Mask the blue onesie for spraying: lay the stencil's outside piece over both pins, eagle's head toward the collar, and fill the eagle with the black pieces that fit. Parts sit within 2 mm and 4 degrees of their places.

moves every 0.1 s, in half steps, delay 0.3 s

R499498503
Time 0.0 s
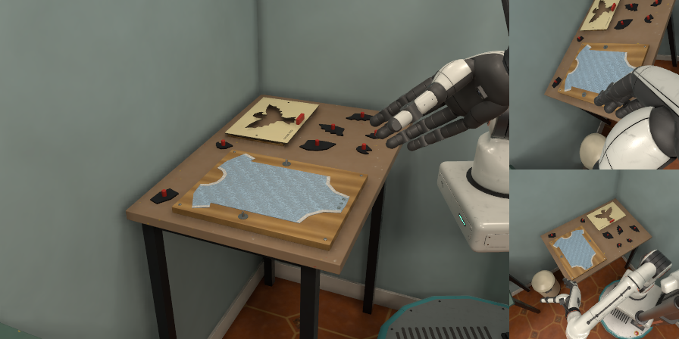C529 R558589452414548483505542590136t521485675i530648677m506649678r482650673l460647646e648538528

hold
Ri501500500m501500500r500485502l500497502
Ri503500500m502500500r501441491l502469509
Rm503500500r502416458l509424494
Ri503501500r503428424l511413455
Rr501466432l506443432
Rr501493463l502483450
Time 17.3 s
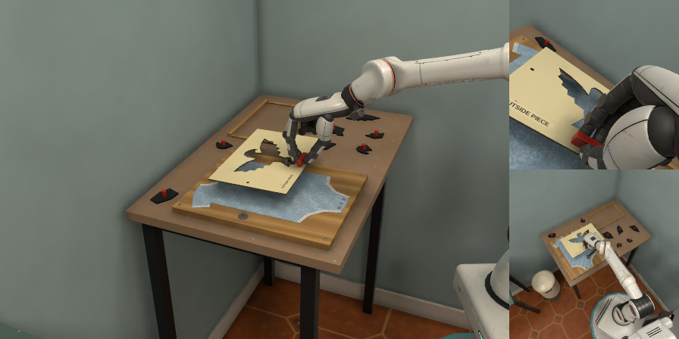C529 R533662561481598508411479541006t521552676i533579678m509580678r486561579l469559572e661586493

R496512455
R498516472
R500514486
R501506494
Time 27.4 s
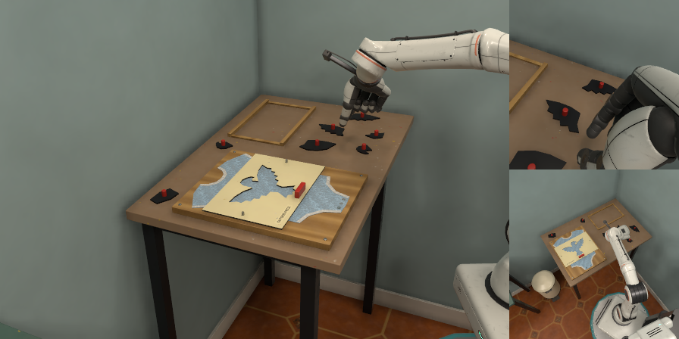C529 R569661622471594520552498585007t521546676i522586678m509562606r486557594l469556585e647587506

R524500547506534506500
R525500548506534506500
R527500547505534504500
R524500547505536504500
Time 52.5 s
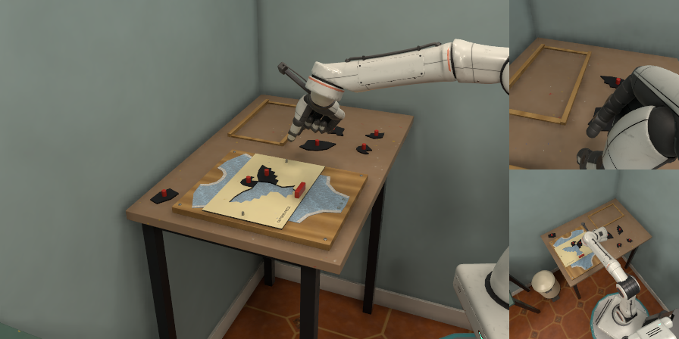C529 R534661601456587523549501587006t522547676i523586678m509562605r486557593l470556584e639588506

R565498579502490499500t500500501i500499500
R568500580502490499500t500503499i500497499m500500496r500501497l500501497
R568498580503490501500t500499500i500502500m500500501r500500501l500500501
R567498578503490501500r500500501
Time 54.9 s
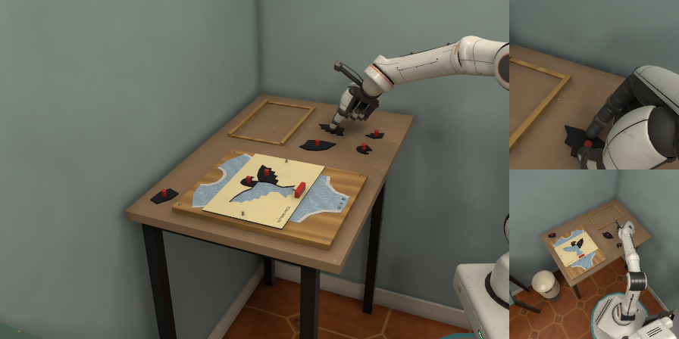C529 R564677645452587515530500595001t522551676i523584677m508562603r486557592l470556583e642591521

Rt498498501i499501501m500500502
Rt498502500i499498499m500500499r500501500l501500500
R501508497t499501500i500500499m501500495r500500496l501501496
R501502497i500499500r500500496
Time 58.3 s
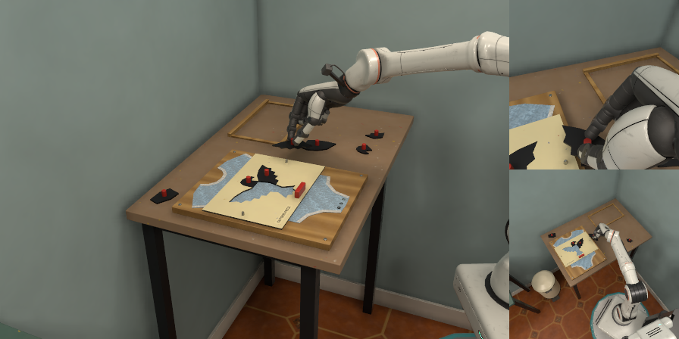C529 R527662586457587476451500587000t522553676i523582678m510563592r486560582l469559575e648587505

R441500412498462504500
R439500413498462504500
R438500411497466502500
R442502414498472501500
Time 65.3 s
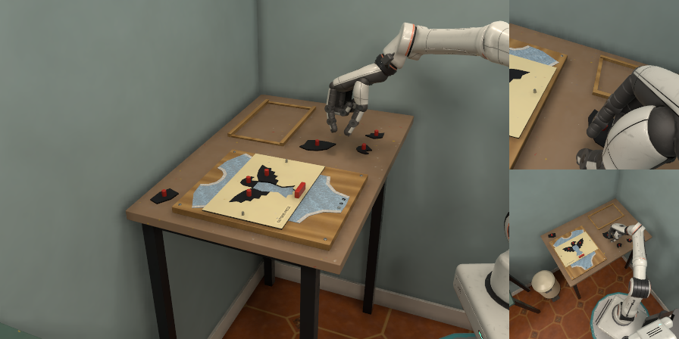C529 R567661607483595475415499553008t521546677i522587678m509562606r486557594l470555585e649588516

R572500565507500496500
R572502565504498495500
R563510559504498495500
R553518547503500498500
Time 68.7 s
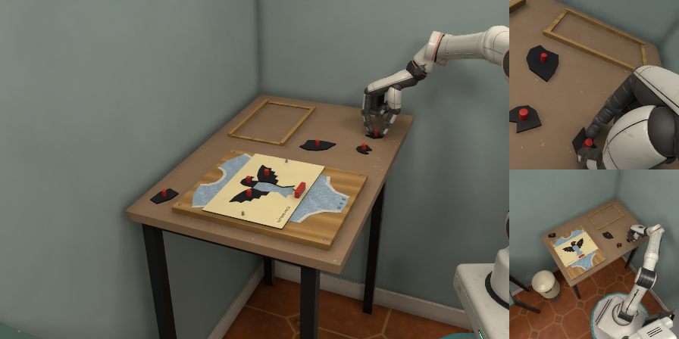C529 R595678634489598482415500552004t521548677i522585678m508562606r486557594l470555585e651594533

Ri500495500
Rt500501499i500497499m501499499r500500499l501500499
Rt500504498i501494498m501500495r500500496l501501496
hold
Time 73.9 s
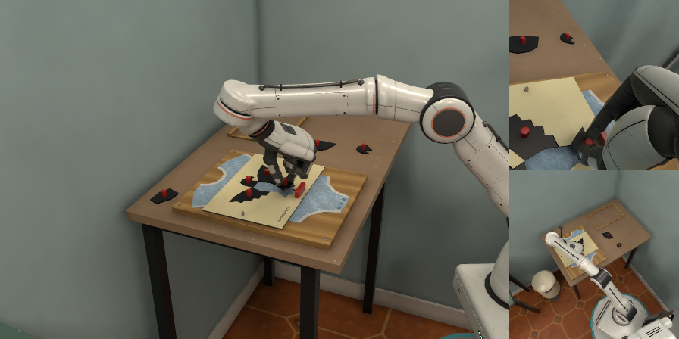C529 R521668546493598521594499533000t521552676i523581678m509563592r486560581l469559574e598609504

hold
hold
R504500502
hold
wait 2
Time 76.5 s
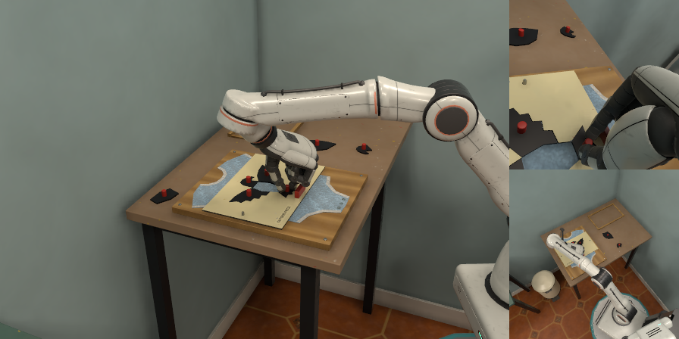C529 R522673545493598520594500533000t522552676i523581678m509563592r486560581l469559574e600607504

R503498501t500499500i500501500
R503496501t500498500i500502500
Rt500498500i500503500
R500494500t500497500i499503500
R500490500t500492500i499509500m500499504r500498503l500499502
R502486499t500487500i499513500m500497506r500498506
R503482501m499499510r500499505l501497505
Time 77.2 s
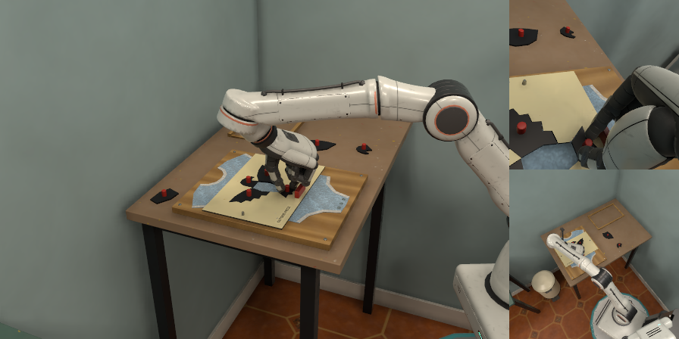C529 R522672546493598520594500533003t521549676i523584678m509563592r486560581l469559574e599608504

R503478501i499507500r500500503l501499504
R503476501i499505500m499502505r500500503
R502478499m500501503r500500503l500500502
R500486500i499500500m500501503r500500503l500500502
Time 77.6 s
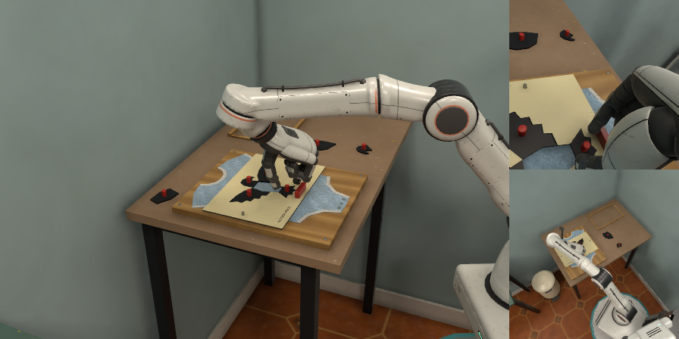C529 R522668545493598520594500533020t521537676i522596678m509561601r486558587l469556579e600607504

Ri500499500m500500502r500500503l500500502
Rr500500503l501500502
R503500501m500500501r500500503l501500502
hold
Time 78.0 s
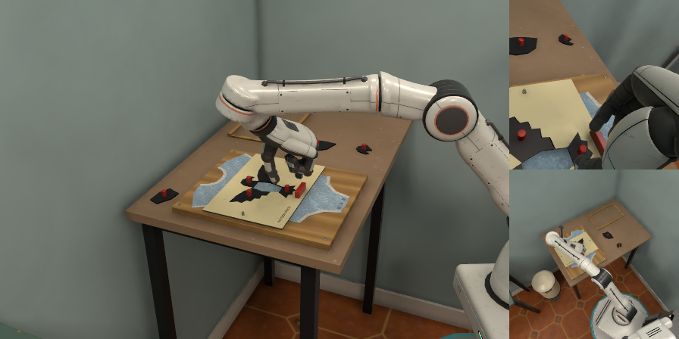C529 R522665545493598520594500533023t521536676i521599678m509562604r486558590l469556581e599608504

R500496500501500502500t500502500i499498500l501499502
R488486501501498502500t500507500i500492500
R472476502501494502500t501500500i500499500
R455480504504484502500t501504500i501495499m500500498r500500498l500500499
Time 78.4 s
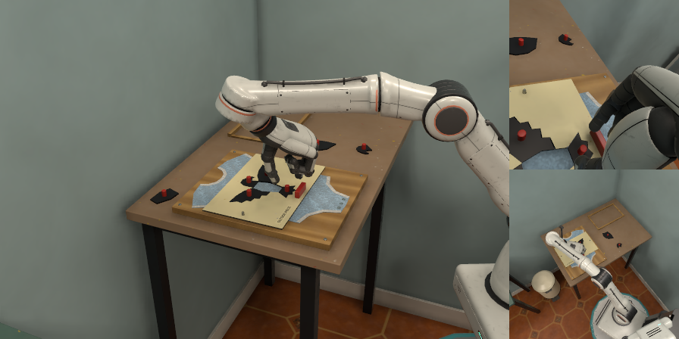C529 R522665545493598521594500533022t521536676i522598678m509561605r486558593l470556584e599608504

R440490504507472503500t500500501i500497500m500501500r500499500l500500501
R433496504508466504500t500503500l500500501
R433496504509464506500t499504500i499497500m500500501r500500501l500500501
R436496505510464508500t500502500i500498500
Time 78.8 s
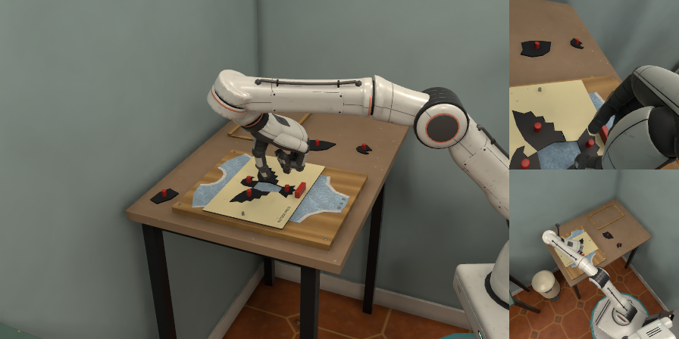C529 R514662546490597521591500541017t522540676i522593678m509562605r486558593l470555584e595611503

R437498503508464509500t500504499i500496499m500500499r500501499l500500499
R437498503507462510500t500501500i500498500m500500501r500500501l501500500
R437498506507462510500t500502500m499500500r500500501
R437496506507462510500t500504499i500496499m500500498r500500498l501500497
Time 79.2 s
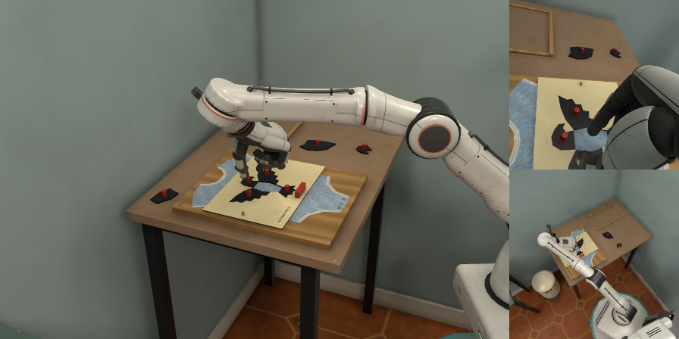C529 R499662547482595523577499564012t521543677i522590678m509562605r486557594l469555585e591615501

R437498506505462511500t500499500i500501500m499500500r500500499l500500499
R438498505505464511500t500502499i500497499m500500499r500500499
R437496506506464513500t500499501i500501501m500500502r500500502l500500502
R435496507504462514500t500501500i500499500m501500500r500500501l500500501
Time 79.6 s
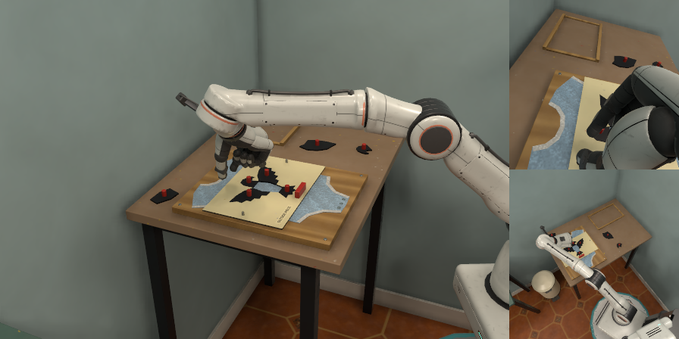C529 R483662548470593520554499584006t522547676i522586677m509562604r486557592l470555583e591615499

R438498508502462513500t500504499i500497499m500500496r500501496l500501497
R438500508502462513500t500499500i500501500m500500501r500500501l501500500
R436502509502464513500t500499501i500501501r500500501l501500501
R435512507501470512500m500500503
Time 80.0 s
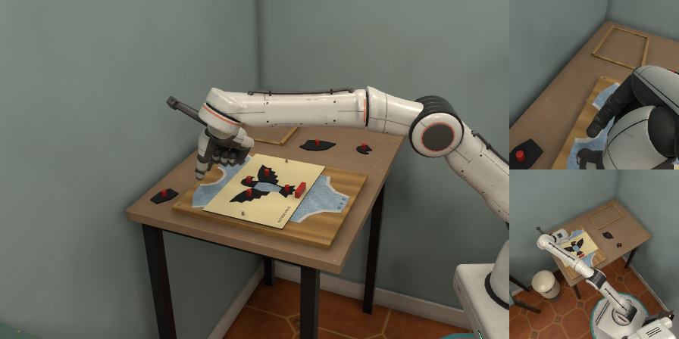C529 R468662549459590513529500596006t522547676i522586677m509562604r486557593l470556584e592614501

R438522508501476509500
R460528505500486507500
R487526502
R500514500
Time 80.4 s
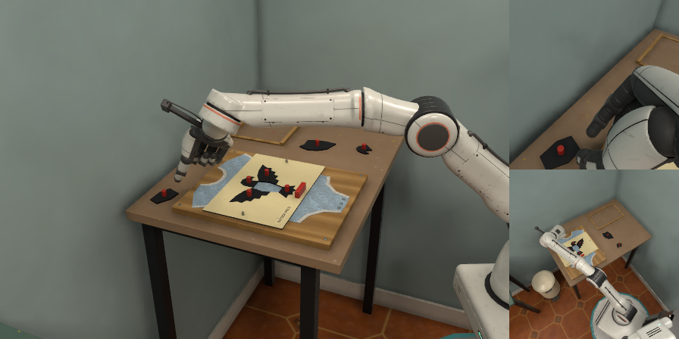C529 R453665550452588503507500600007t522546677i522587678m509562606r486557594l470556585e589617503

R502504499501500502500
hold
hold
R495506503
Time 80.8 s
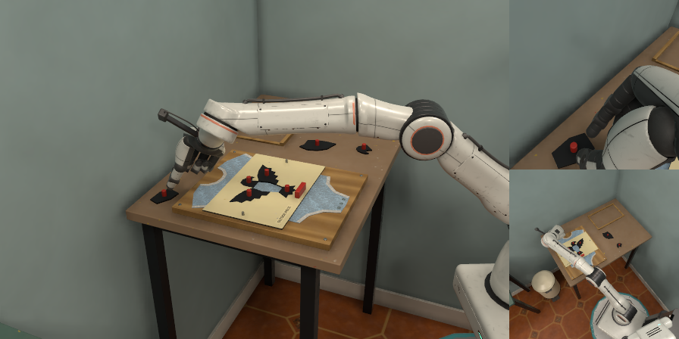C529 R451669550450587502504500600007t522546677i522587678m509562605r486557594l470556585e589618504

R488514503
R482524505
R478526507t500502500i500498500
R480526506
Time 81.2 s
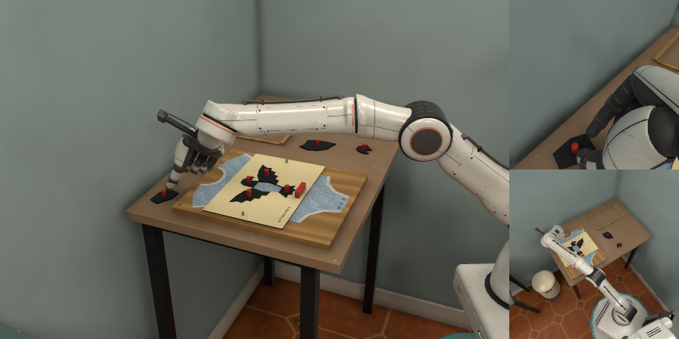C529 R450670550450587502505500600007t522546677i522587678m509562605r486557594l470556585e588620504

R483524504
R492518503
R499512503
R503510501t499500500
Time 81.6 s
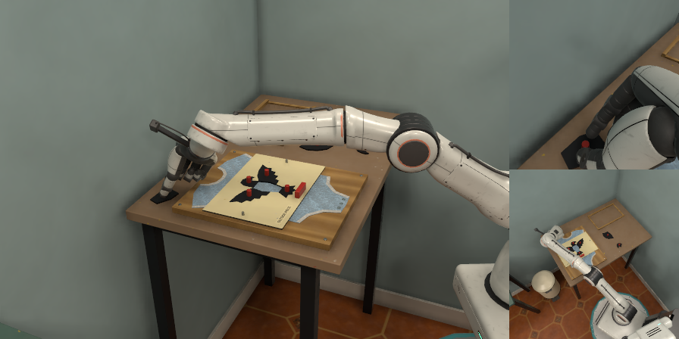C529 R446676551451587502505500600005t522547677i523585678m509562605r486557594l470556585e584625505

hold
Rt498500500
hold
Rt497500500i499500500
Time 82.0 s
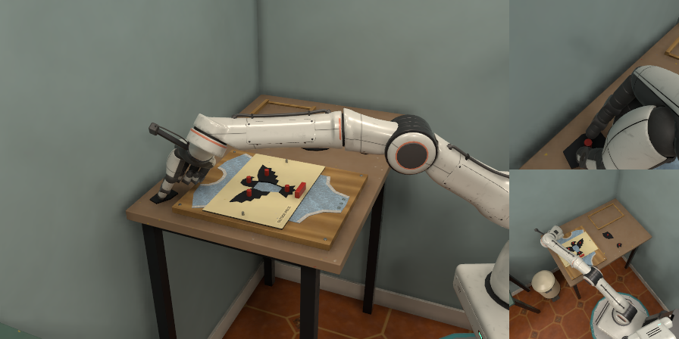C529 R445677551450586502504500600004t523548677i522585678m509562605r486557594l470556585e583626505

R503504501
R502498499t498503500i500496500
Rt499505500i501494500
Rt500505500i501494500
Rt499506500i500498500
Rt499502499i500496499
Rt500506498i501492498m500500498r500500498l500500498
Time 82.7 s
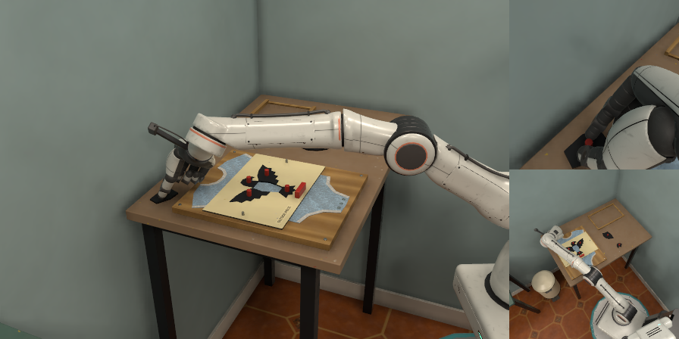C529 R445677551450587502505500600000t522551677i523582679m509562605r486557594l470556585e583627505

R503500501t500506497i502491497m500499495r500500496l500500496
Rt500507498r500500496l501500496
Rt500508498i501492497m500500495r500500496l501501496
Rt500506499i501494499m500500495r500500496l501501496
Ri500495499r500501496
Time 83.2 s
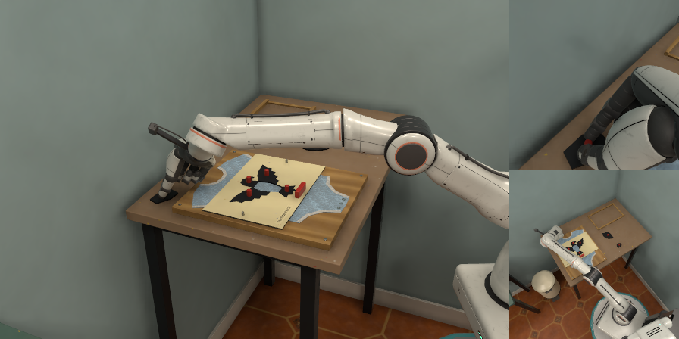C529 R445677551450587502505500600000t522552677i523580679m509561601r486557590l470556581e583627505

R503496501t500505499m500501497l500501498
R510486501500498500500r499502499
R518474502500494500500
R527460504500484500500
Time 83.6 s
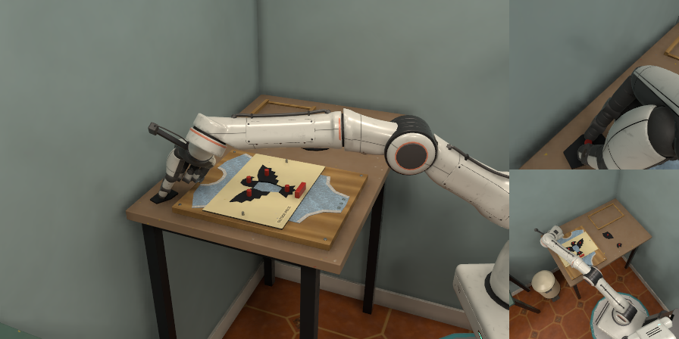C529 R445677551450587502505500600000t522552677i523580679m509561597r486557586l470557578e583627505

R529456504500476500500
R532458505498470501500
R532466505498466501500
R534470508498462501500t500507498i501493498
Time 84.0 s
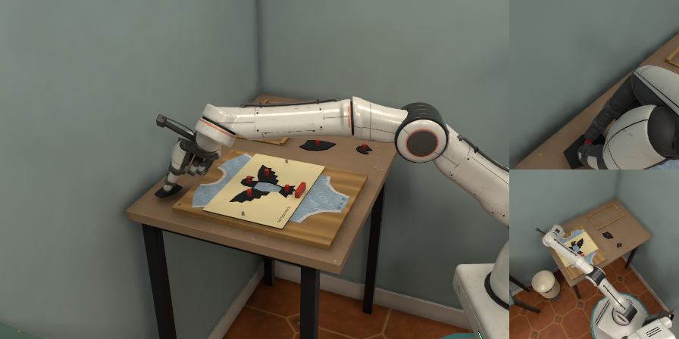C529 R450670552450587497493500600000t522551677i523580679m509563596r486559586l470557577e591616506

R538474506499462498500m500500499r500500499
R540480507499462498500t500508497i501492497m500500498r500501498l500500499
R540486507498462501500m500500497r500501497l500501498
R540490507498462501500r500501497l500501498
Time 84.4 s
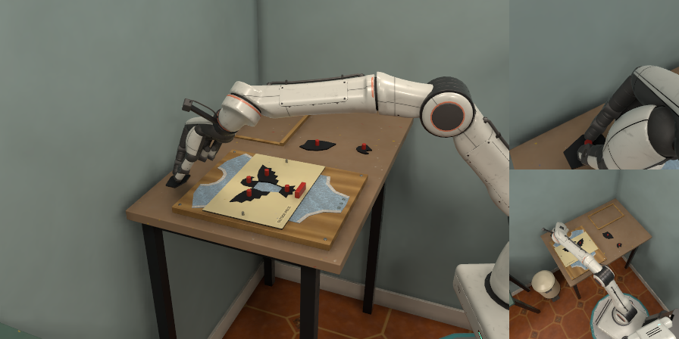C529 R457664552453587484467500594000t522552677i523580679m509563596r486559586l470557577e603606509

R542494506497462499500t501508498m500500498l501501498
R542496506497462499500r500501498
R540496507498462501500
R541496504498462501500
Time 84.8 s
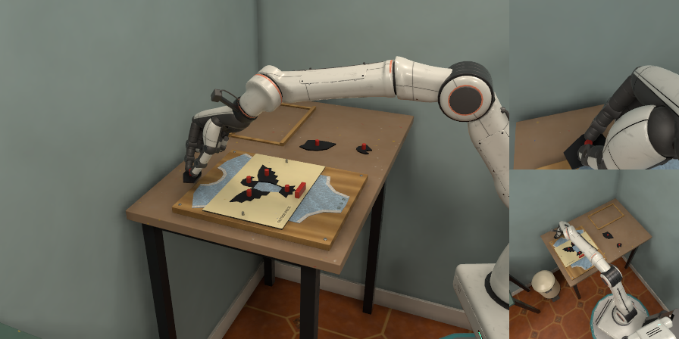C529 R465662553459587473444500583000t521551677i523580678m509563593r486560583l469558575e610601512

R541496504497462499500
R541496504497462499500
R539498505498462501500
R540496502498462501500
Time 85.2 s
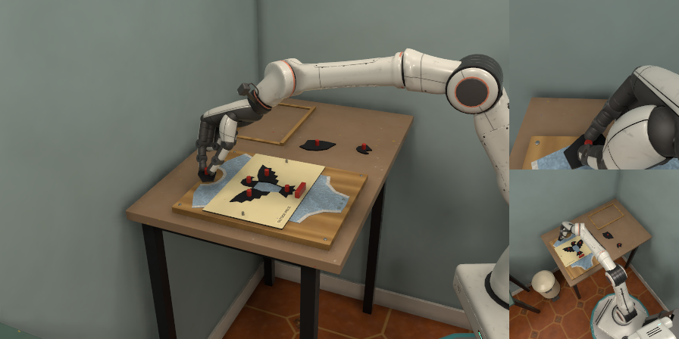C529 R475662554470587461421501562000t522551677i523580678m509563593r486560582l470559574e616599516

R540496502497462499500
R540496502497460499500
R540498502497460499500
R540498502499462498500
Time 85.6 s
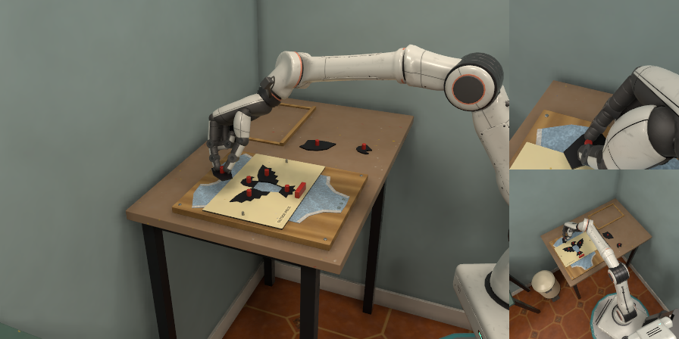C529 R483662554480587455409500540000t522551677i523580678m509563593r486560582l470559574e617599520

R540498502499462498500
R539498501496462498500
R540500502496462498500
R543500500499460498500
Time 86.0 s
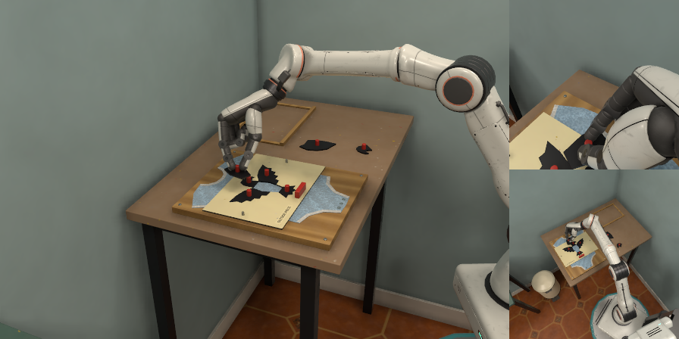C529 R493662555494588452401501513000t522551677i523580678m509563593r486560582l470559574e615602526

R546502501499462498500
R547514502498472497500
R546526501498480497500
R529530497499488498500
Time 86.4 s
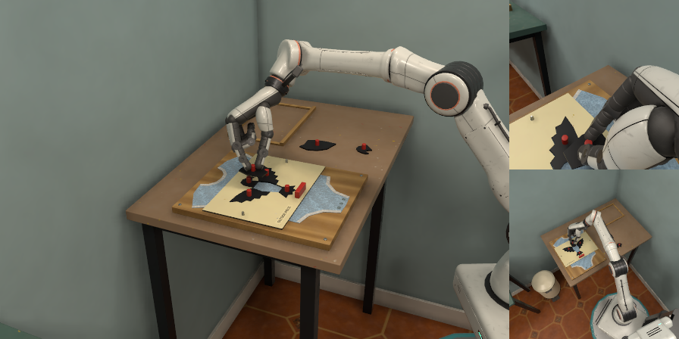C529 R503662556510588453402501481000t522551677i523580678m509563593r486560582l470559574e611608533

R511526498
R503516498t501507498i501494498m500500499
Rt501506499i501496499m500500501r500499501l500499501
Rm500500502r500499502l500499502
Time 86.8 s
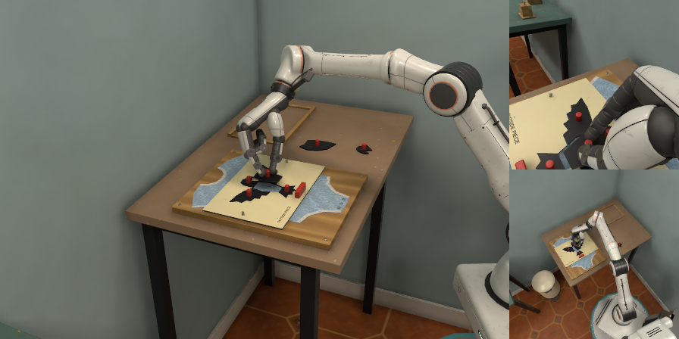C529 R510668556514588454404501472000t522551677i523580678m509563593r486560582l470559574e611609534

Rm500499503r500499503l500499503
Ri501494498m500499503l501499502
hold
hold
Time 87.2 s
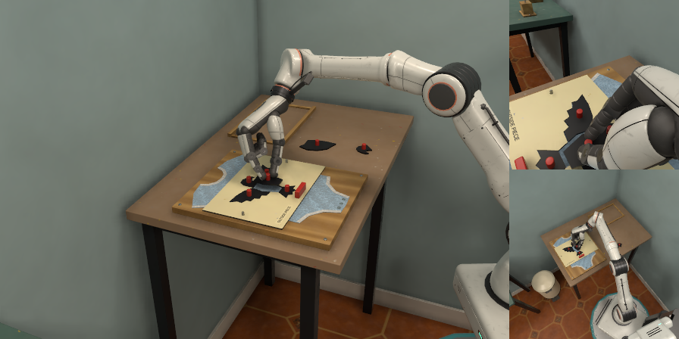C529 R510669556515587454404502472000t522552677i523581679m509563594r486559584l469558576e611609534

R501496497
hold
hold
hold
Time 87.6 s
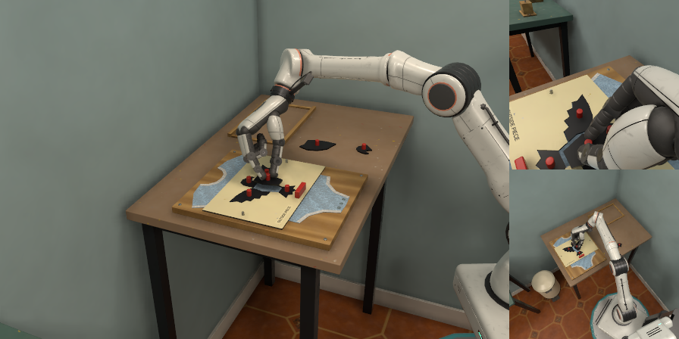C529 R510669556515587454404502472000t522552677i523581679m509562596r486559585l470557577e611609534

R503498491497500499500
R505498482497498499500
R503500486
R501504494
R502508499
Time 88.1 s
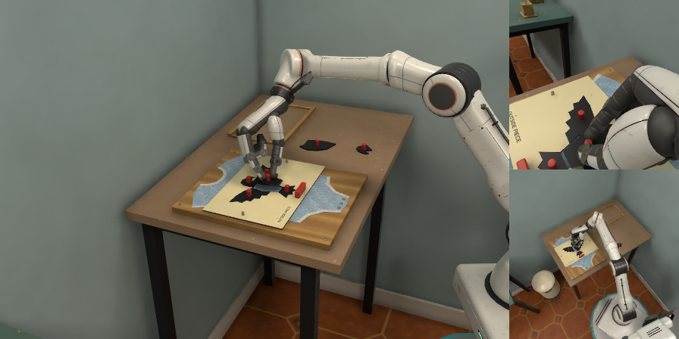C529 R510669554516587453404502472000t522552677i523581679m509562596r486559585l470557577e611608533

R502508499
R501506497
R501506497
R501504497
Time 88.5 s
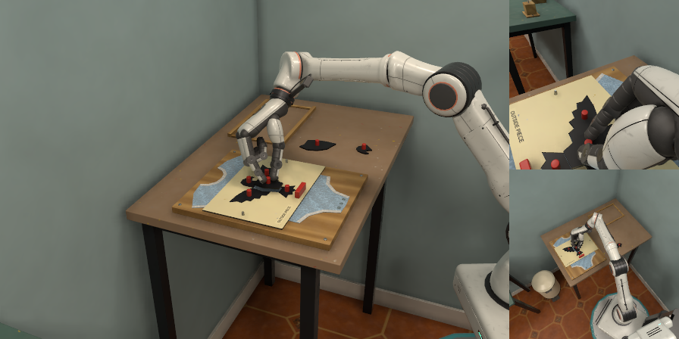C529 R510671554516587453404502471000t522552677i523581679m509562596r486559585l470557577e611608533

R499504498
R498504497
hold
R503500498
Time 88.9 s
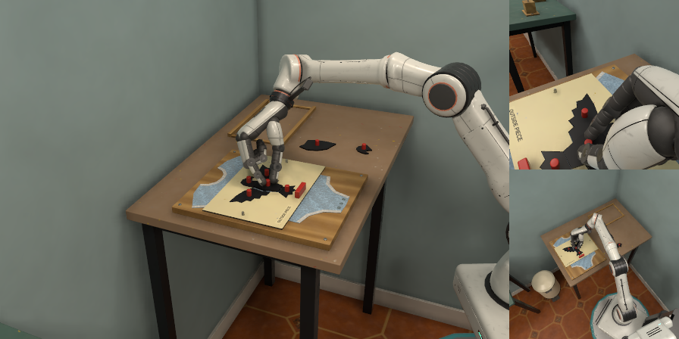C529 R510672553516587453404502471000t522552677i523581679m509562596r486559585l470557577e611609533

R504500499
R503502501
hold
R502502499
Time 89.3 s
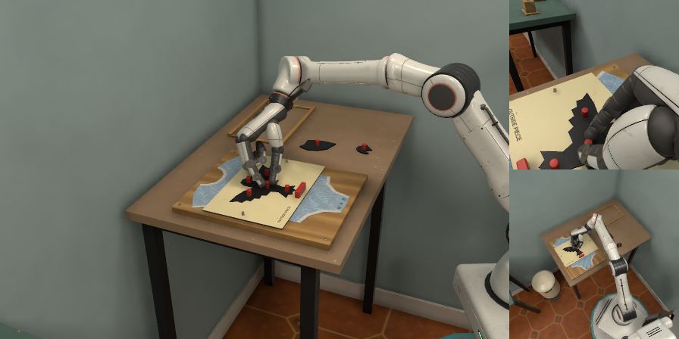C529 R510673553516587453404502471000t522552677i523581679m509562596r486559585l470557577e611609533

hold
Rt500506498r500500501
Rt500507498m500500499r499500500
Rt500505499i500495499
Rt500502500i500498500r500500499
R502500499t500499500i500501500m500500501
R502498499t500498500i500502500m500500501
R503496498t500498500i500502500
Rt500497500i500503500
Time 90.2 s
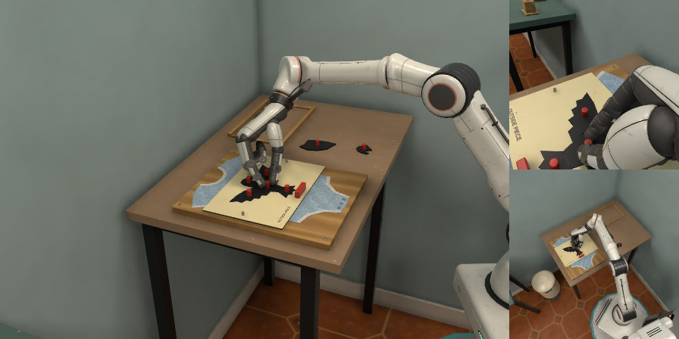C529 R509673553516587453404502471000t523551677i523582679m509562596r486559585l470557577e611609533

R502494499t500495500i499505500m500500501r500500502l500500501
R502490499t500491499i499510499m500500503r500498504l500499503
R502486499t499487499i498513499r500497505l501498504
R502480499t499490499m499500503r500498504l501498504
R502476499t499494500i499506500m499500503r500500503l501499503
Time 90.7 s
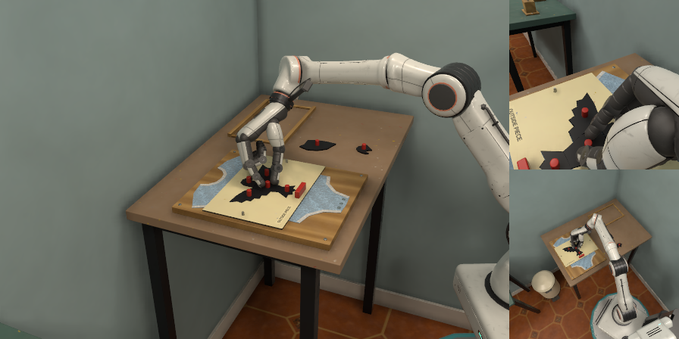C529 R510672553516587453404502471004t522548677i523584679m509562597r486559585l470557577e611609533

R503476501m499500503r500500503l500500502
R502478499m500500503l500500502
R502486499m500500503r500501502l500501502
Rm500500503
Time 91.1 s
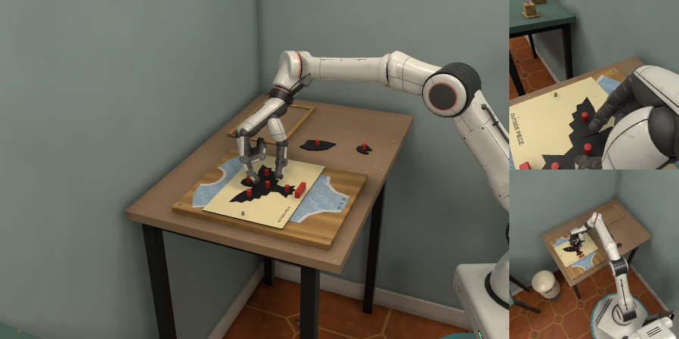C529 R510668553516587453404502471023t521536677i521597678m509562601r486556591l470555582e611608533

hold
hold
R504478499500502500500t500497500i500502500
R509458506t500492500i500508500m500500501
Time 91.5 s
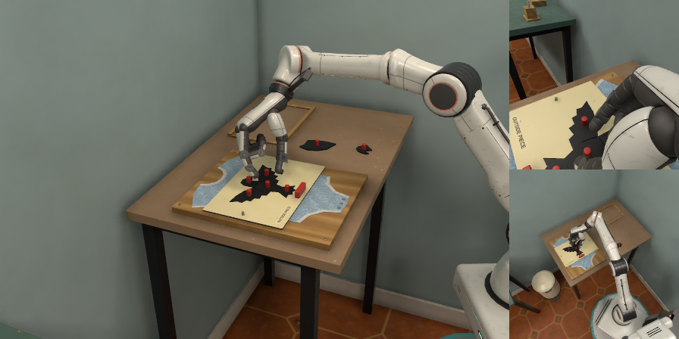C529 R510666553516587453404502471023t521535677i521598678m509562604r486557593l470556584e611608533

R522446529500508500500t500486500i500513500
R537450552500514500500i500512500
R549458570500516500500
R555472579500518500500
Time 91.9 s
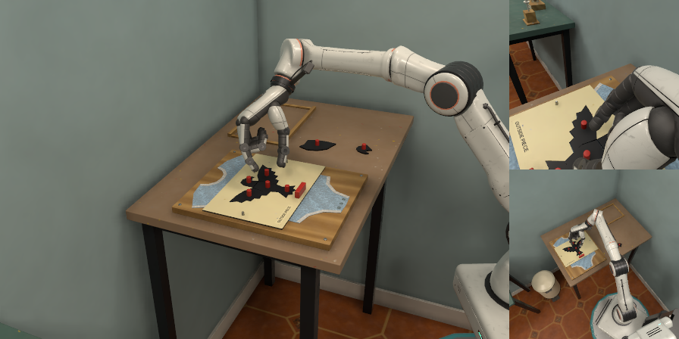C529 R511660555515587453404502473030t521531677i522603678m509562605r486557593l470556584e612608533

R560484583500520500500
R560488583500520500500
R560488583502520499500
R560488583502518499500
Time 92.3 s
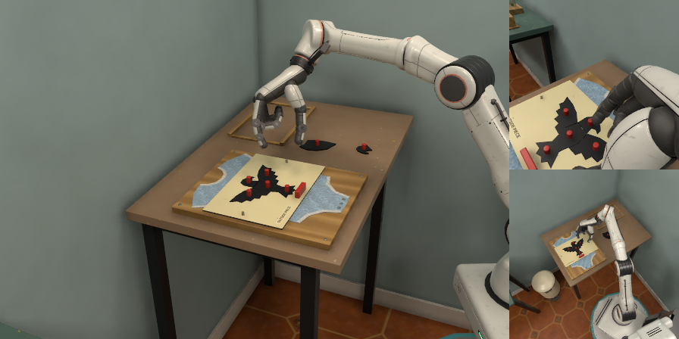C529 R522652573507587451401502488044t521521677i522612678m509562605r486557593l470556584e620605537

R560488583500518500500
R558492584499518498500
R552492574501516497500
R546490561502512499500
